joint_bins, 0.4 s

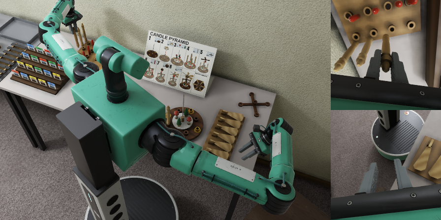R joints 76 72 -90 101 -59 99 -119, 412 -380 189, -59 36 -72, 53 85 0, 30. L joints 86 85 -100 43 99 -80 -132, 383 911 186, 0 0 -100, -100 -1 0, 18. Torso joints 680. Base. Camera -389 -718 1473, 44 46 -77, 72 -70 -1

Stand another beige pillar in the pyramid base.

128 128 128 128 128 128 128 69 144 152 147 195 101 105 173 0 128 128 128 128
